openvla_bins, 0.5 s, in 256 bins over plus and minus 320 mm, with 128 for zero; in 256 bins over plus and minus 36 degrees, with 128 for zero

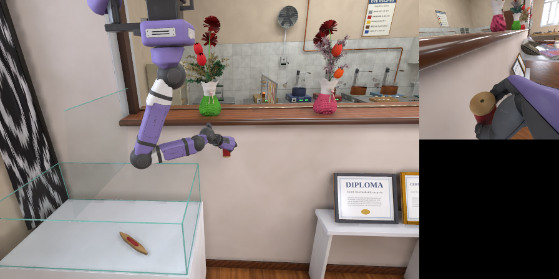R 99 41 1294, 0 42 91, 99 -10 5, 42, tips 16 15 122, 24 72 123, 6 73 123, -8 29 64, -17 31 57. Base. Camera 1568, -3 -93 -36

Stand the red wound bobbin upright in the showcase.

82 135 137 114 64 126 75 128 128 128 128 128 128 128 128 128 128 128 128 128 128 128 128 128 128
